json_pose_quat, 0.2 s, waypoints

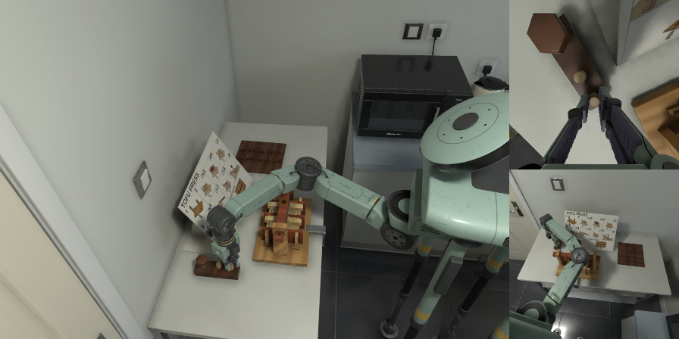R 765 208 64, 0 0 -100, -34 -94 0, 15. Base. Camera 368 864 1227, 28 -67 -69, -94 -32 -7
{"arm": {"position": [0.765, 0.208, 0.064], "rotation": [0.001, 0.985, -0.171, -0.002], "gripper": 0.015}, "base": [0.000, 0.000, 0.000]}

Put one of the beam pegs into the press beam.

{"arm": {"position": [0.765, 0.208, 0.075], "rotation": [0.001, 0.985, -0.171, -0.001], "gripper": 0.008}}
